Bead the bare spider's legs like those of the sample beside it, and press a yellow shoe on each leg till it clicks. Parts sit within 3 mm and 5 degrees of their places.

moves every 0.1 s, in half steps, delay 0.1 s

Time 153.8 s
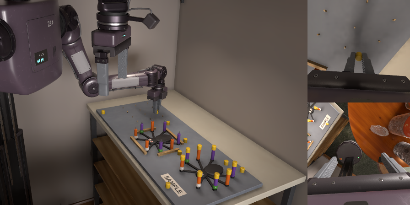C522 R480557422500600500476500403110e406485402 L511666615500600500562500578017e436613570

L486464407e456514486
L486466407e464508494
L489466408
L488468416
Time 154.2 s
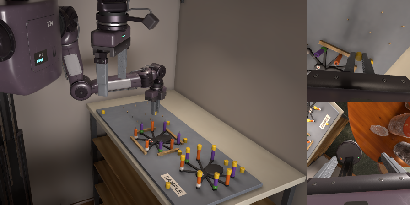C522 R480557421500600500476500403110e406485402 L509658594500600501562500578017e426616568

L489474429
L491490447
L494504466
L496506484
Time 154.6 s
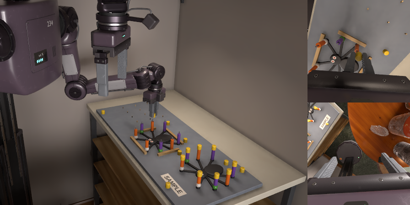C522 R480557421500600500476500403110e406485402 L507655579500600500562500578017e421617568

hold
hold
L498500500
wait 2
L497504503
